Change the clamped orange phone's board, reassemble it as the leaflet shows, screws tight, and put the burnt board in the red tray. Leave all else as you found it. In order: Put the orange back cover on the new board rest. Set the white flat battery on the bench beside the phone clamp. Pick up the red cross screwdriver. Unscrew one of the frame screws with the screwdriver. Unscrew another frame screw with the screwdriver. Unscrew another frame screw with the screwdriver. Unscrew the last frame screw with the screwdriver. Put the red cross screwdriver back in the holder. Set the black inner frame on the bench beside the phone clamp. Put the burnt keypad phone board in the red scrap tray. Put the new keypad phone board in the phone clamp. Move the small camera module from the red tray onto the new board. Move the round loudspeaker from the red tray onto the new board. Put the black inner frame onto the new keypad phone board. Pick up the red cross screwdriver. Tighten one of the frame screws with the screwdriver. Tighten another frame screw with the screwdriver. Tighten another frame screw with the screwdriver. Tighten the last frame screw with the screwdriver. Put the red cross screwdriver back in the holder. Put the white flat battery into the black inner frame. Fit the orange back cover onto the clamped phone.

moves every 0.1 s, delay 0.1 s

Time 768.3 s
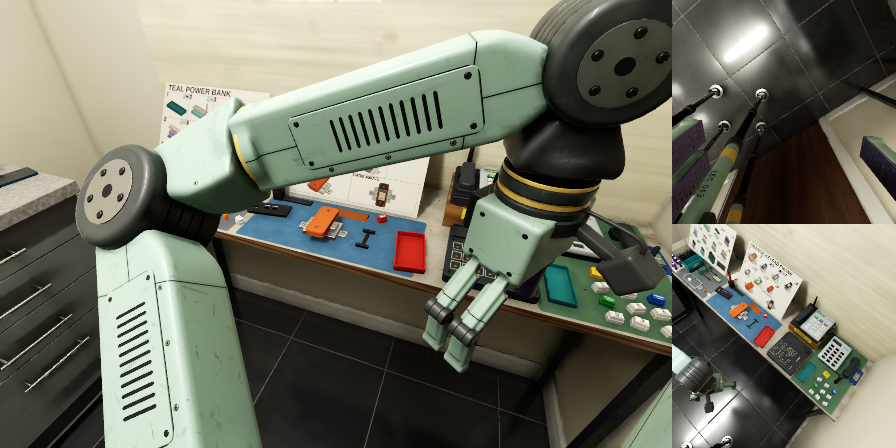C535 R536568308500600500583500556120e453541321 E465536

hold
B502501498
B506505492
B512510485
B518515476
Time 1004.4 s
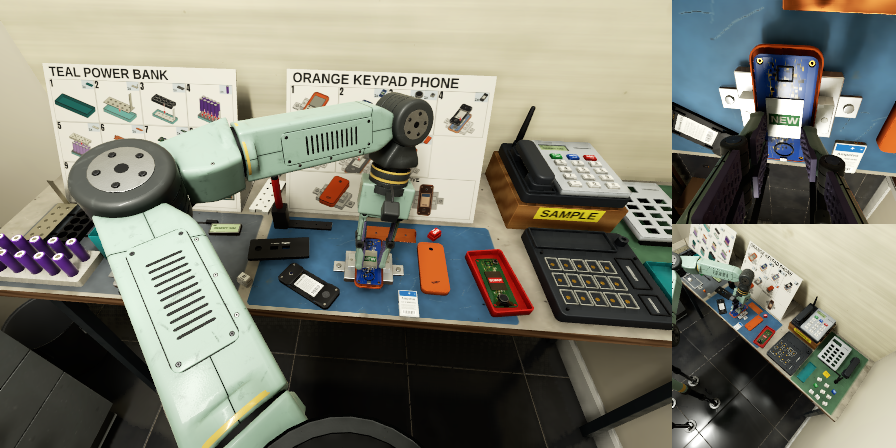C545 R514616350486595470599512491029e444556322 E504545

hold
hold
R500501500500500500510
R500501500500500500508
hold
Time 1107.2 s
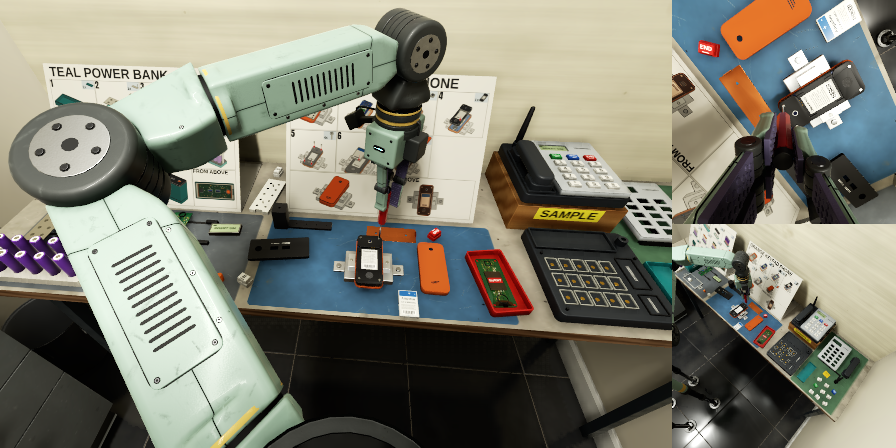C545 R519593364500600500431500428013e443545316 E504545

R500503500500547500500
R500503500500536500500e499516506
R500503500500524500500
R500503500499516500500
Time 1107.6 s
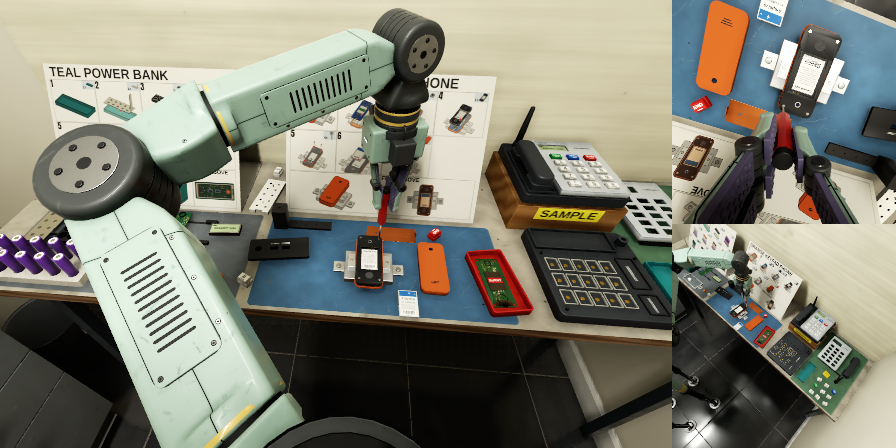C545 R519593364500600500402500482013e443551319 E504545

R500503500499515500500e499497498
R499503500499515500500e499490495
R499503500500515500500
R500503500500515500500
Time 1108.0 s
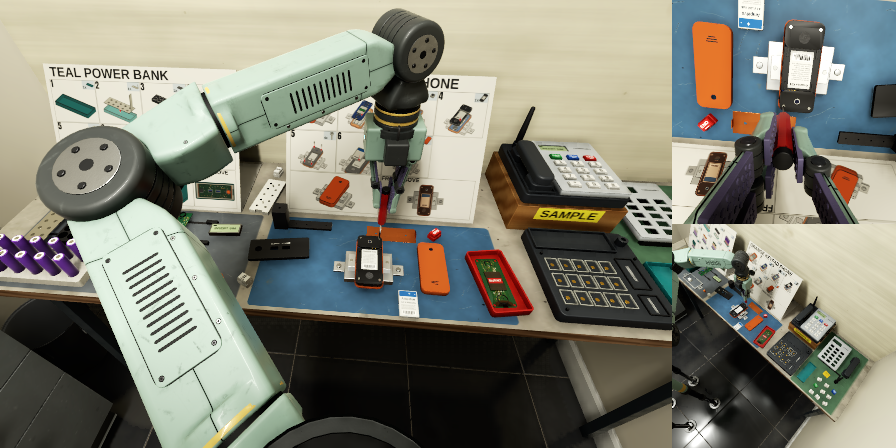C545 R519593364500600500400500504012e443550318 E504545

R500503500499515500500
R500503500499515500500
R500503500500515500500
R500503500500515500500
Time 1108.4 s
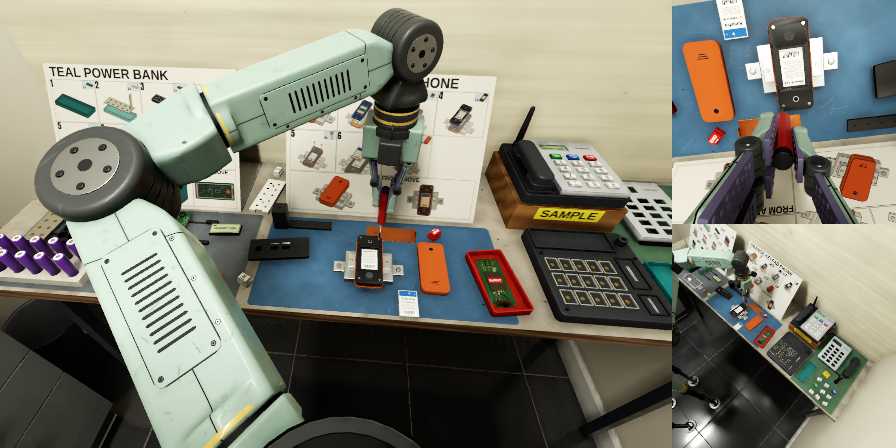C545 R519593364500600500403500525013e443551319 E504545

R500503500499515500500
R500503500499515500500
R500503500500515500500e500495498
R500503500500515500500e500489496
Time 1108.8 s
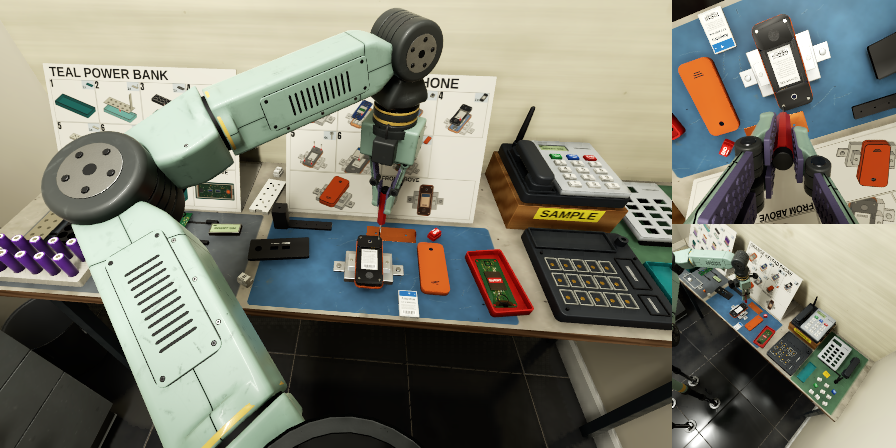C545 R519593364500600500410500544013e443553319 E504545

R500503500500515500500
R500503500500515501500
R500503500499515500500
R500503500499515500500
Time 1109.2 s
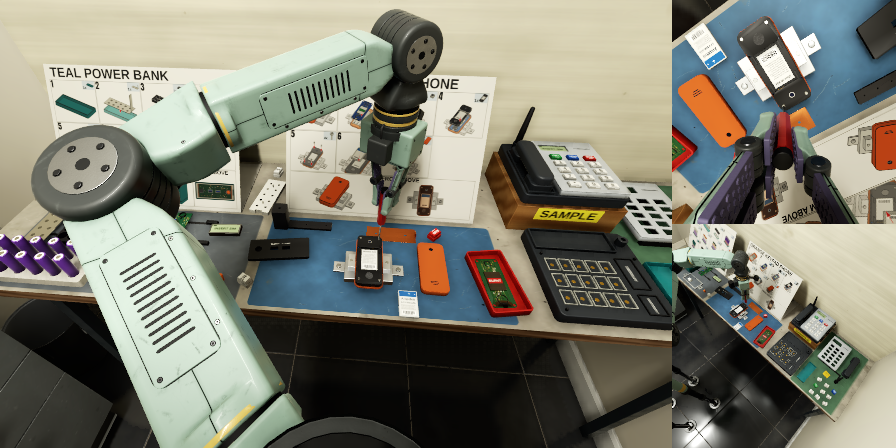C545 R519593364500600501421500562013e442551318 E504545

R500503500500515500500
R500503500500515500500
R500503500499515500500
R500500500500495500500
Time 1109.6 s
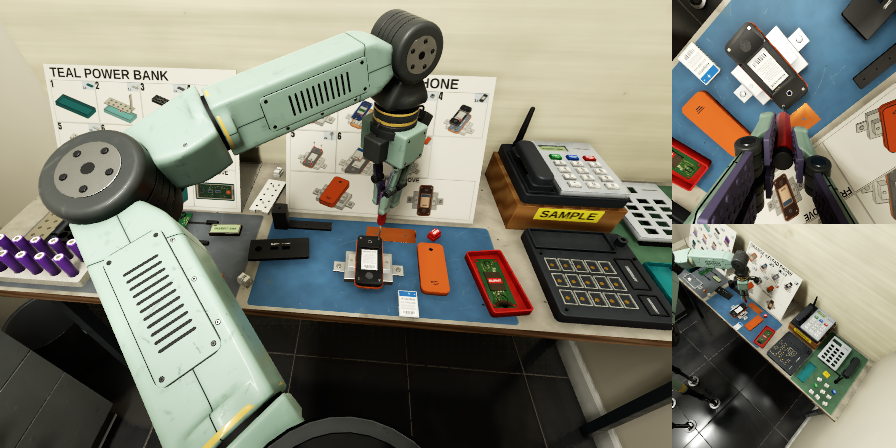C545 R519593364500600501435500576013e442553319 E504545

hold
hold
hold
hold
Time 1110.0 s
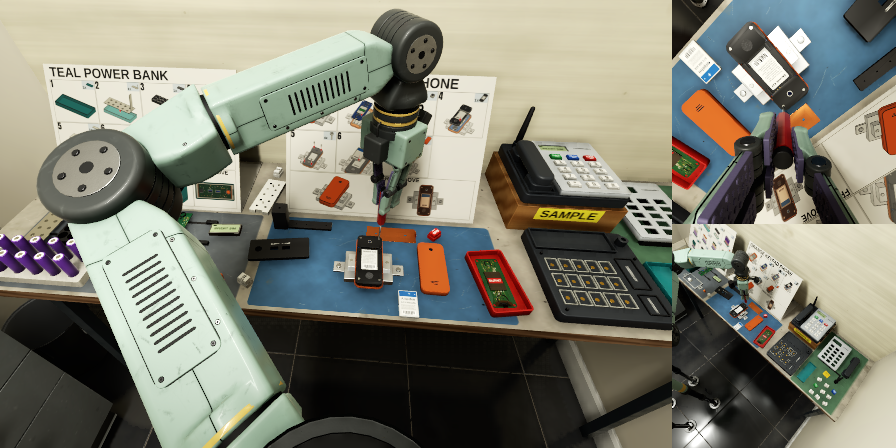C545 R519593364500600500432500573013e442552319 E504545

R500498500
R500495500
R500494500
R500494500
R500496496500498500500
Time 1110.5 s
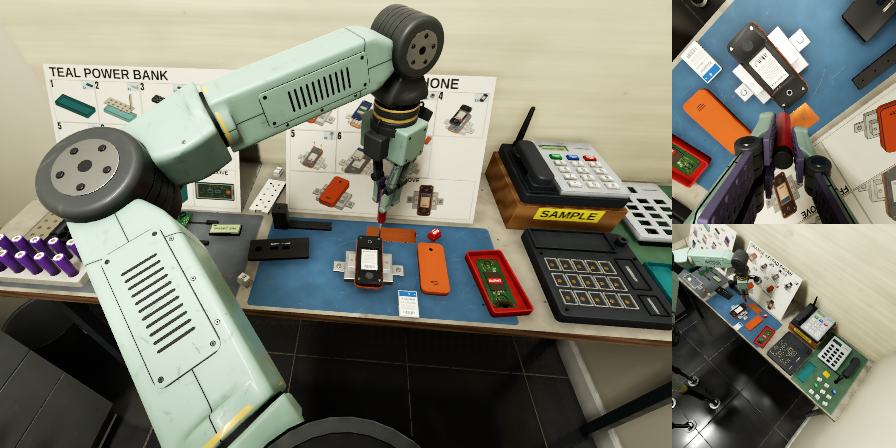C545 R519592364500600501432500573013e443551318 E504545

R499497490500494500500
R498498477500487500500
R497498465499480500500
R496499456499476500500
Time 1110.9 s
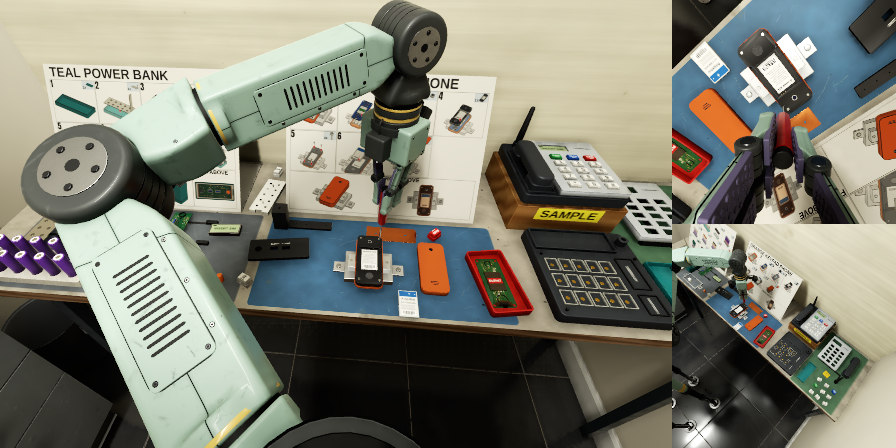C545 R518590357500600501423500564013e439548314 E504545

R496500455499475500500
R497502463499479500500
R498503475499486500500
R499504488499493500500
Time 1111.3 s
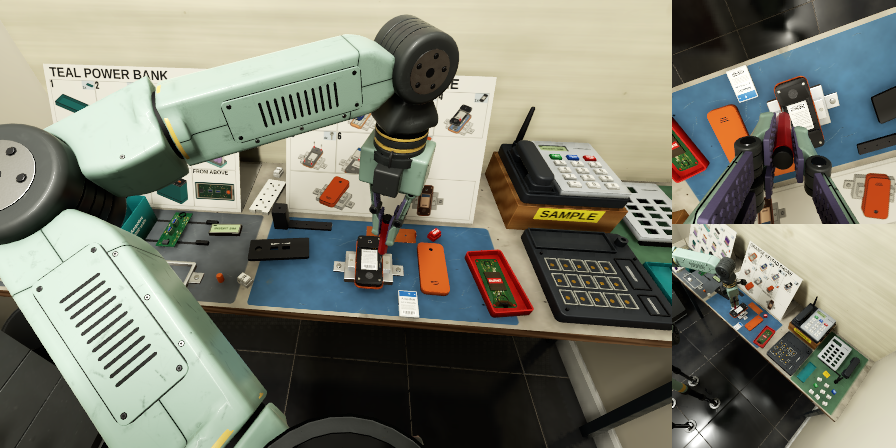C545 R517590342500600501408499539013e434544307 E504545

R500503496
hold
hold
hold
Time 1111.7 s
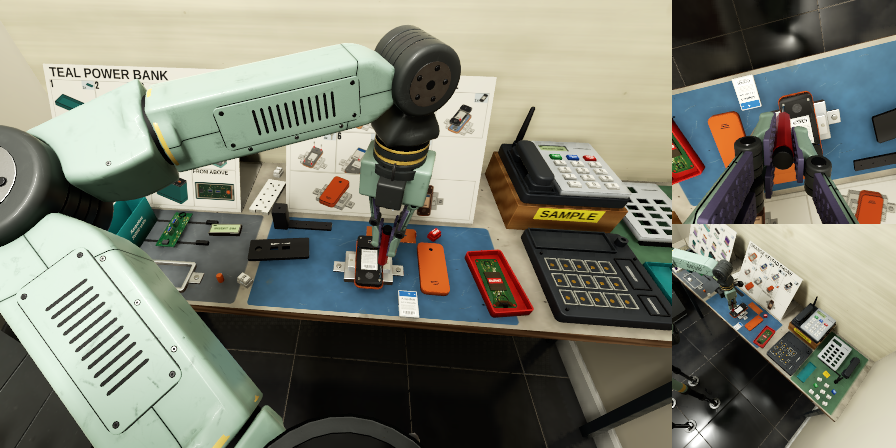C545 R516592339500600500406500533013e433544306 E504545

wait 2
R500502500
R500504499
R500505499
R500505500
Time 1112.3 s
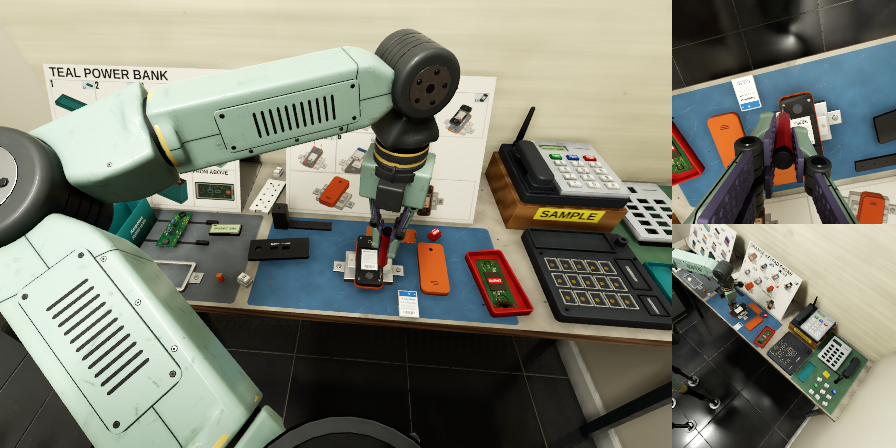C545 R516593339500600500406500533013e433544306 E504545

hold
R500503500
hold
hold
R499503500500522500500
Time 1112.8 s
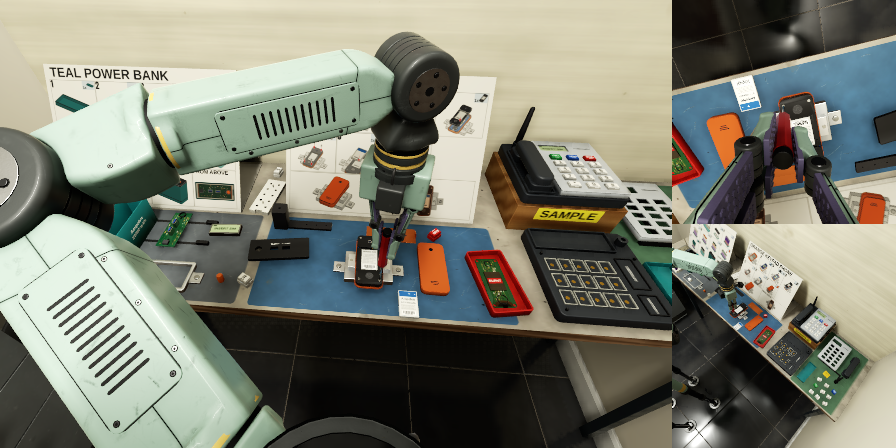C545 R516593339500600500406500533013e433544306 E504545

R499503500499545500500
R499503501499557500500e499522511
R499503501499558500500e500514507
R500503501500558500500e500502501
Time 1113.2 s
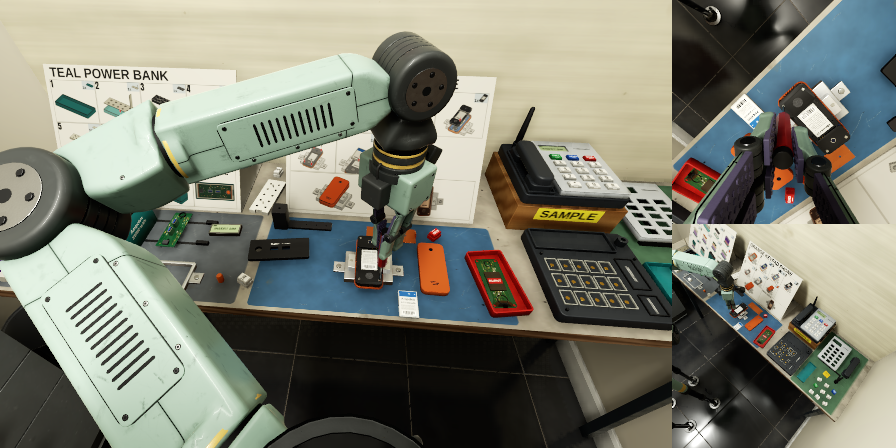C545 R516593339500600500450500586013e433551309 E504545

R500503501500559500500e500501500
R500503501500559500500e500501500
R500503501500557500500e500499499
R500503501500558501500e500501501
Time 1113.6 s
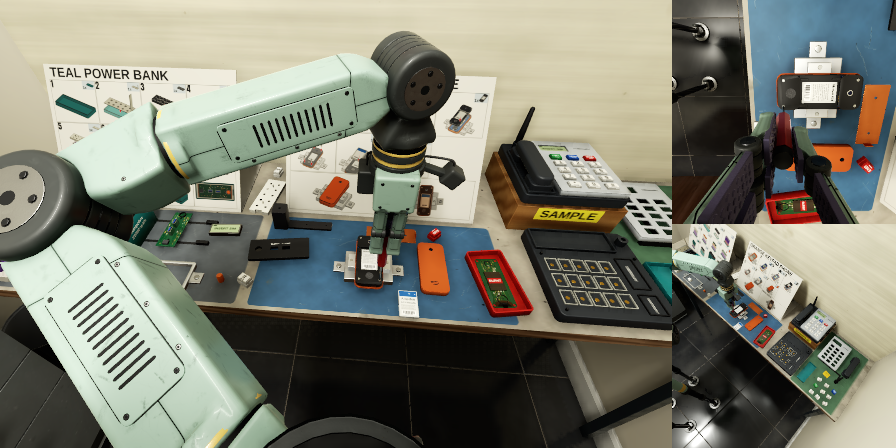C545 R516593339500600500521500598013e433551309 E504545

R500503501500557501500e501502502
R501503501500558501500e500504503
R500503501500558500500e500499500
R500503500500559500500e500500500
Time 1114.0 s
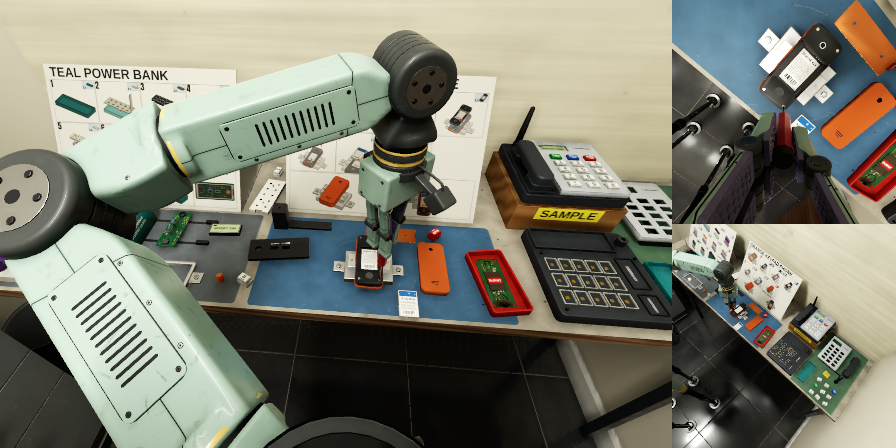C545 R517593339500600500586500551013e433552310 E504545

R500503500500558500500e500499499
R501503500501558500500e502498500
R501503500500553500500e500500500
R501501500500535500500
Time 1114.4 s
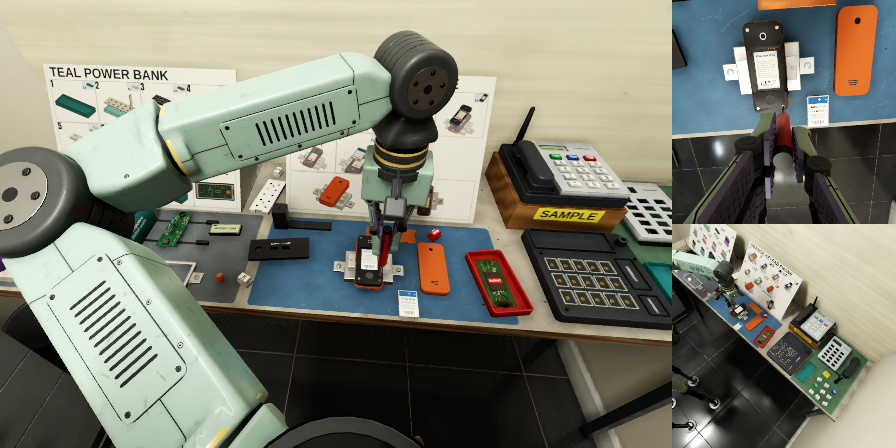C545 R517593339500600500596500472013e433551310 E504545

R500499501500515500500
R500497501
R500497500501496500500
R499498500501476500500
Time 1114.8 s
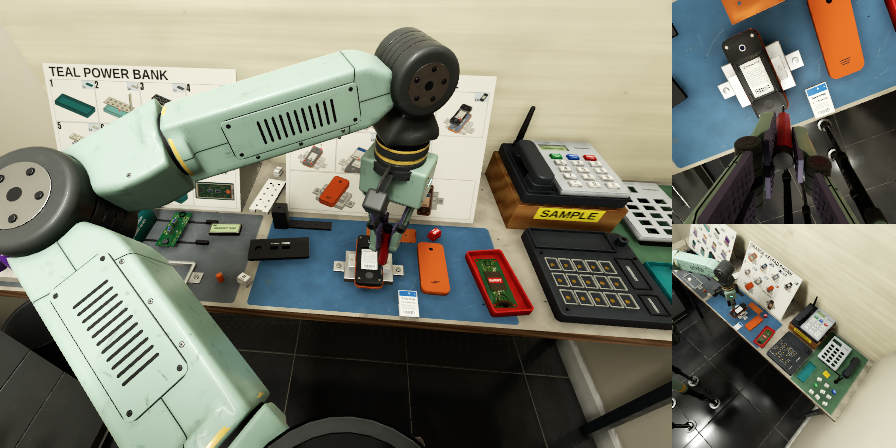C545 R517592339500600500588500452013e434551310 E504545

R499499500500455500500
R499500500500444500500e500480489
R500500500500441500500e500482490
R499500500500440499500e501490494
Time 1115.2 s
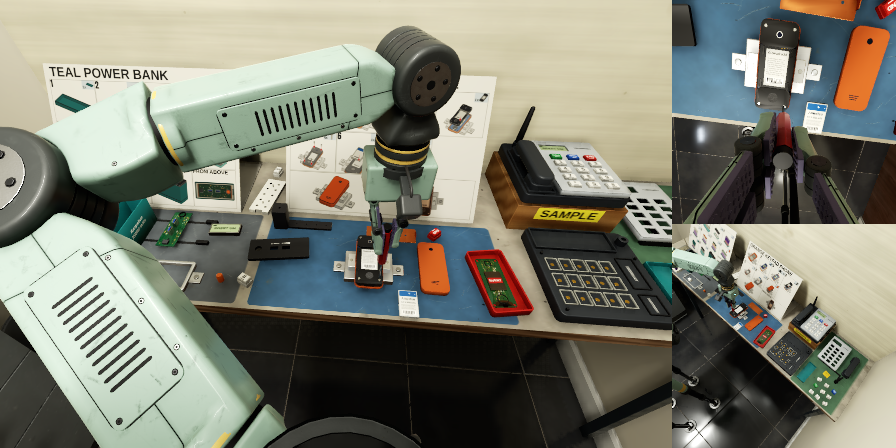C545 R517592339499600500599501514013e434545307 E504545

R499500500500440499500e499497497
R499500499500440500500e499499498
R499500499500440500500e501500500
R500500499500441500500e499504502
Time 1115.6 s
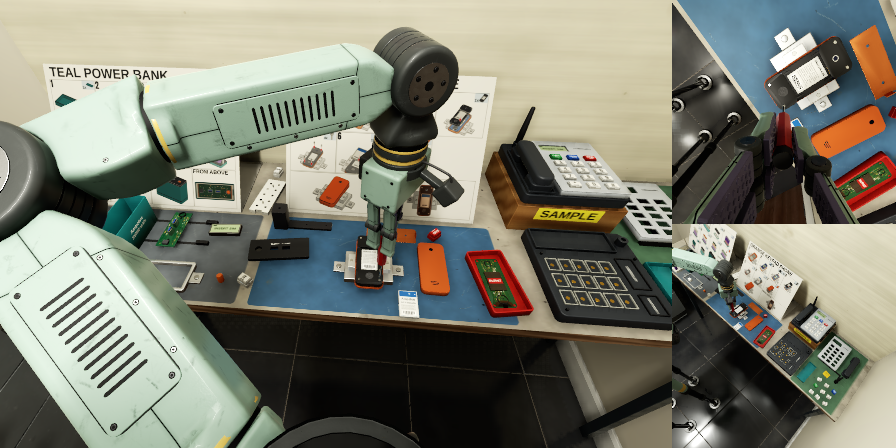C545 R516592339500600500553500584013e433542305 E504545

R500500500500441500500e500498499
R500500500500442500500e500498499
R500499499500441500500e499502500
R500500499500440500500e499501500
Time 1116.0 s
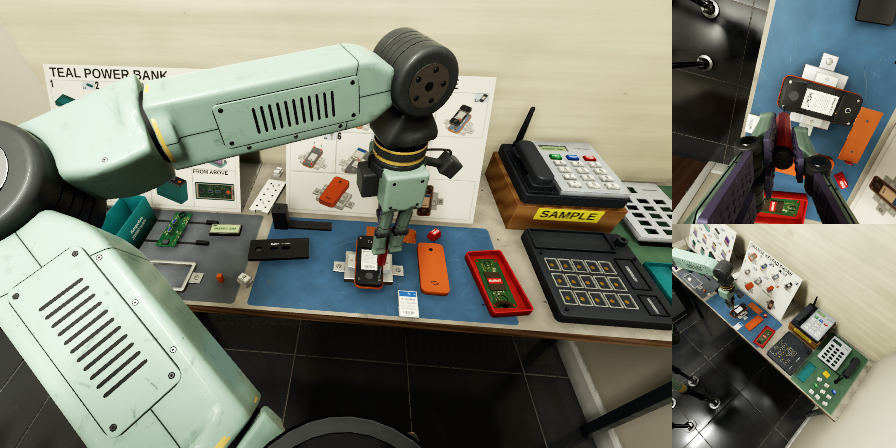C545 R516592339500600500472500596013e433542304 E504545

R500500499500440500500e500500500
R501500499500441500500e500498499
R501500499500441500500e500502501
R501500500500441500500e501502502
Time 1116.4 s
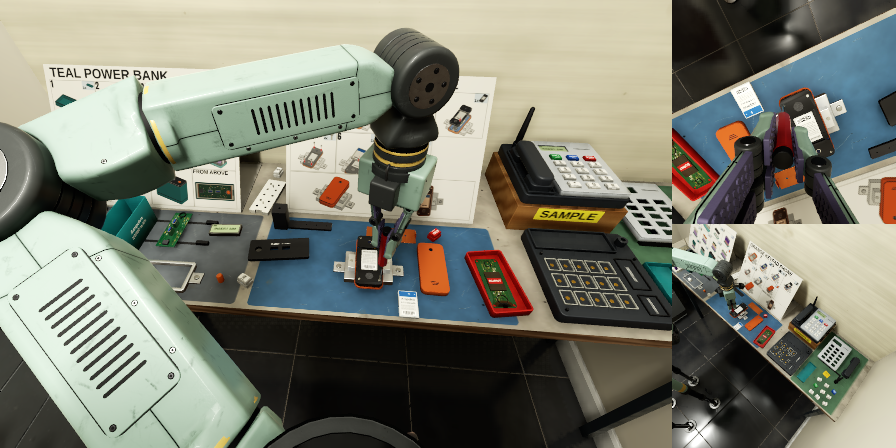C545 R516592338500600500405500532013e433542305 E504545

R501500500500440500500e501500501
R501500500500441500500e500501501
R501500500500441500500e499499499
R501500501500440500500e501498500
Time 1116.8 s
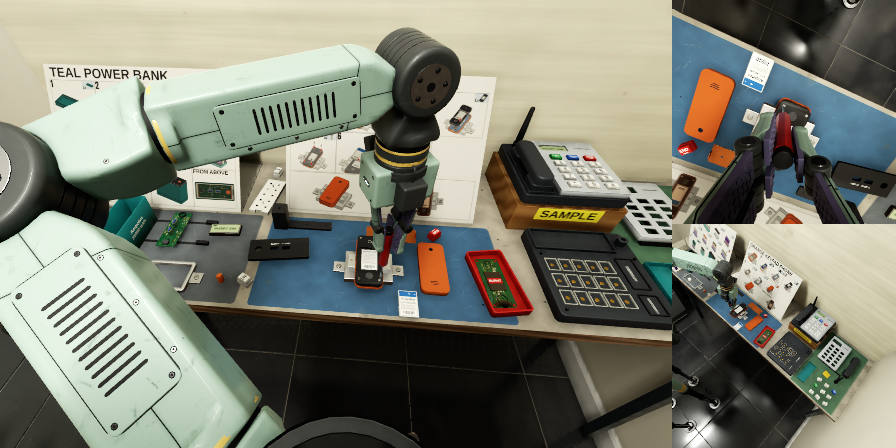C545 R517592338500600500414500448013e433542305 E504545

R500500501500445500500e500503502
R500501500500464500500e499507504
R500502500500486500500
R500504500
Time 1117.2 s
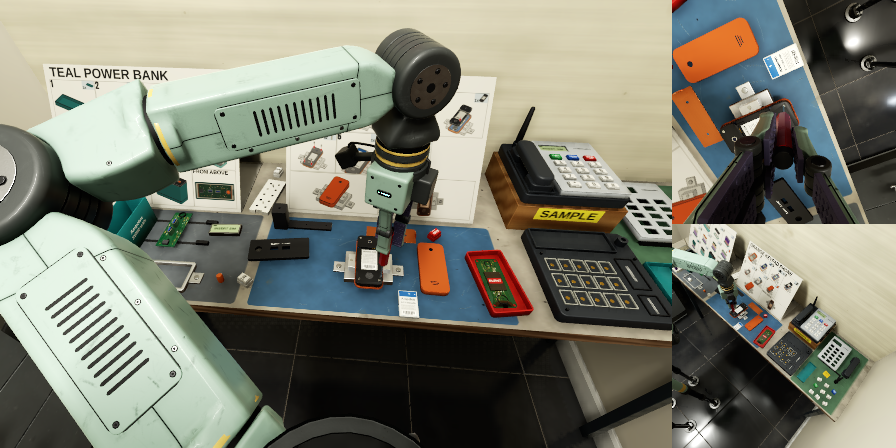C545 R517593339500600500452500412013e433543305 E504545

R500505500
hold
R500504500
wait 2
R500501500
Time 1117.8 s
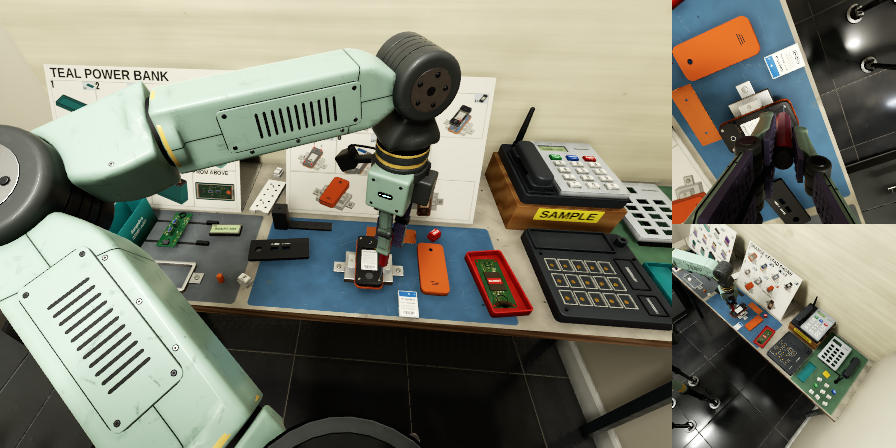C545 R517593339500600500452500412013e433544306 E504545

R500499500
hold
hold
R499502499
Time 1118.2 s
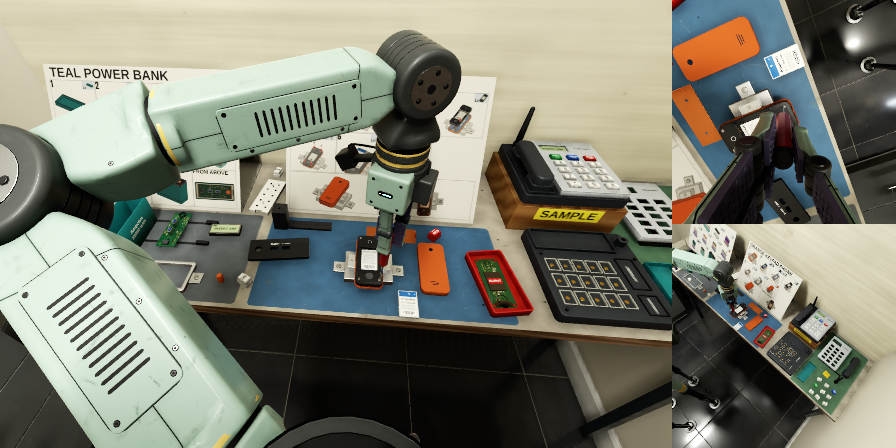C545 R517593339500600500452500412013e433543306 E504545

R500504500
R500504500
hold
hold
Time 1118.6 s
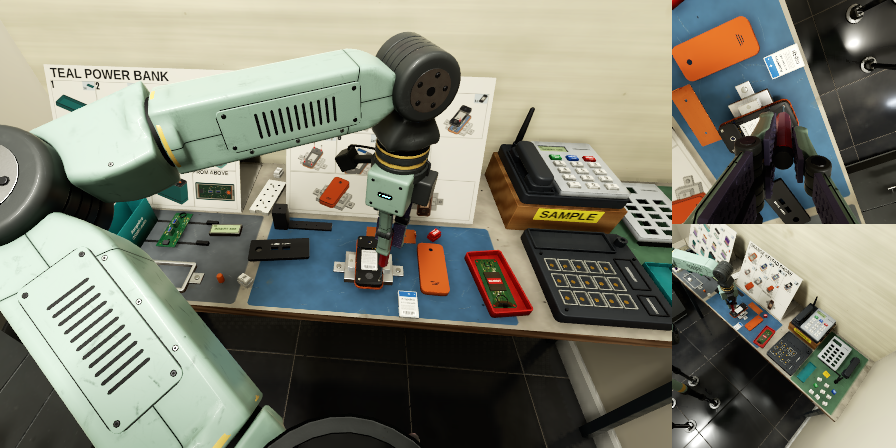C545 R517593339500600500452500412013e433544306 E504545

R500504500500524500500
R499504500500547500500e498527512
R499504500500559500500e498525511
R499504500499559500500e499515506
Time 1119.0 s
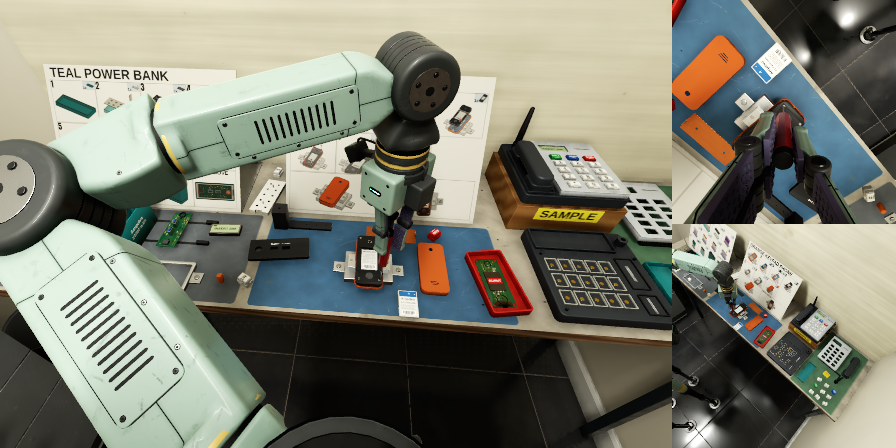C545 R517593339500600500420500440013e433548308 E504545

R499504500500559500500e499503500
R499504500500559500500e499501499
R499504500500560500500e499500499
R499504501500560501500e500500500
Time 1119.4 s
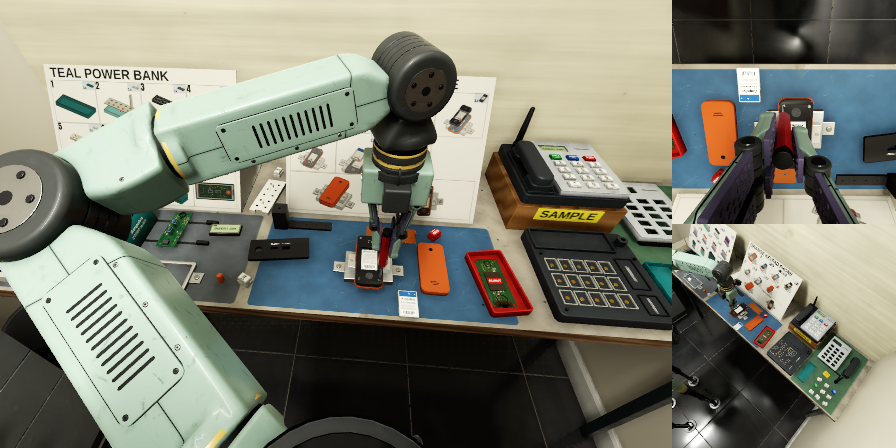C545 R516593339501600500402500521013e433551309 E504545

R500504501500560501500e500504502
R500504501500561501500e500500500
R500504501500561500500e500503501
R499504501500560500500e499503500
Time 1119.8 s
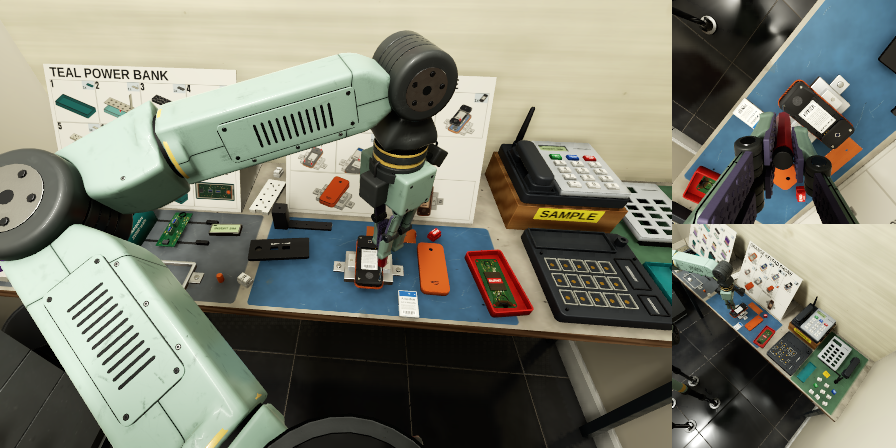C545 R516593339500600500451500587013e433551309 E504545

R500504501500561501500e500502501
R500504501500561501500e501502502
R500504501500561501500e501499501
R500504501499559500500e500499500
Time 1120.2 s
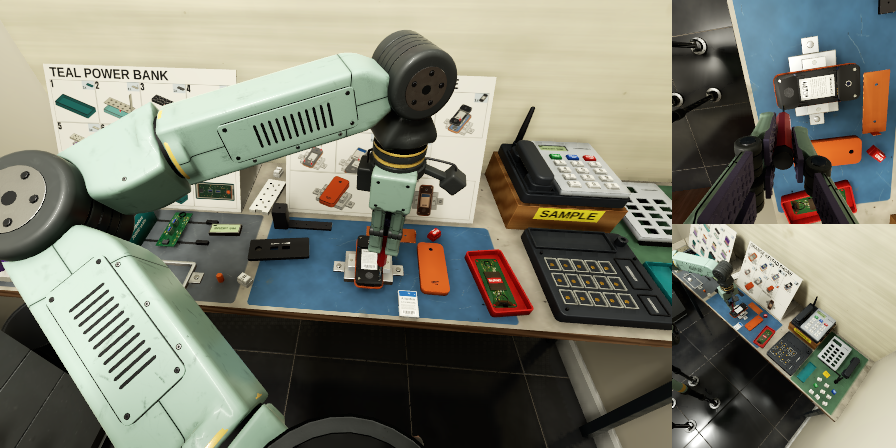C545 R516593339500600500534500594013e433552309 E504545

R500504501500561500500e500499499
R501504501500560501500e500499500
R501504500500561501500e501502502
R501504500500561501500e501500501
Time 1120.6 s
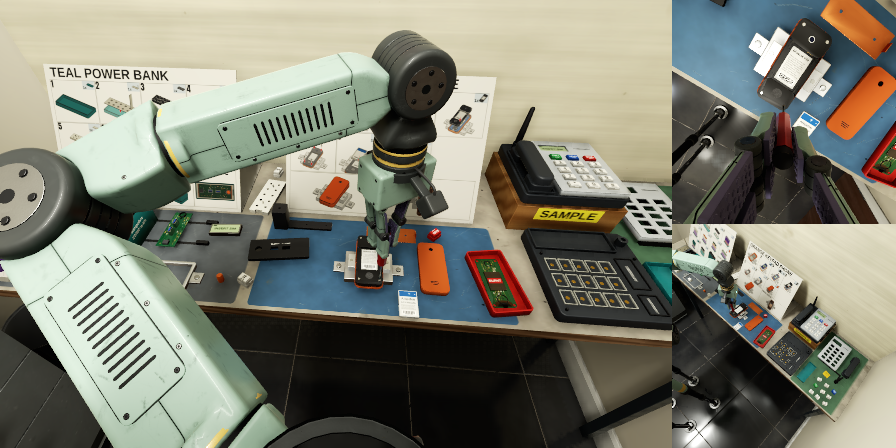C545 R516593339500600500593500536013e433551309 E504545

R501504500500560500500e500502501
R500504500500556500500e499499499
R500502500500536500500e501497499
R500500500500515500500
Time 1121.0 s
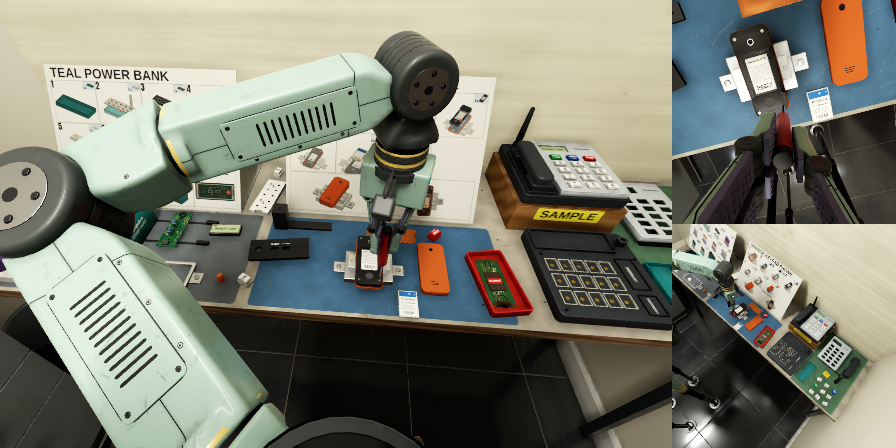C545 R517593339500600500590500457013e433551310 E504545

R500498500
R500498500500497500500
R500498500500476500500
R499499501500454500500e500485492
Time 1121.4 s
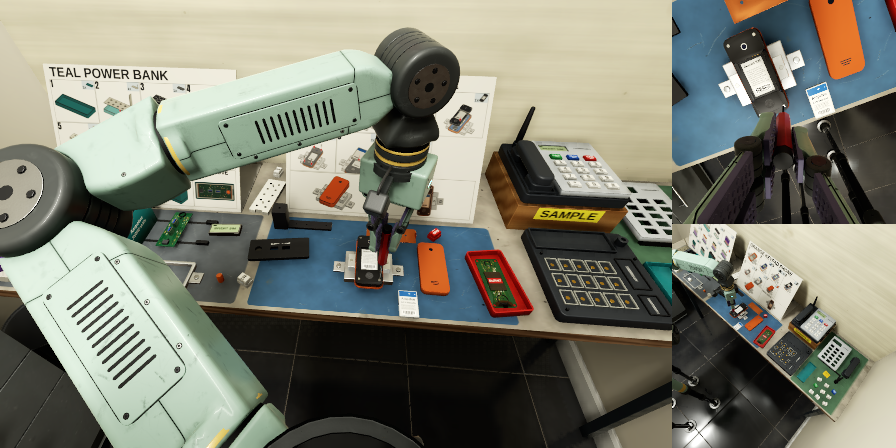C545 R517592339500600500594500465013e433548308 E504545

R499500501500444500500
R499500500500442500500e499486491
R499500499500441500500e500492495
R499500500500440499500e499499498
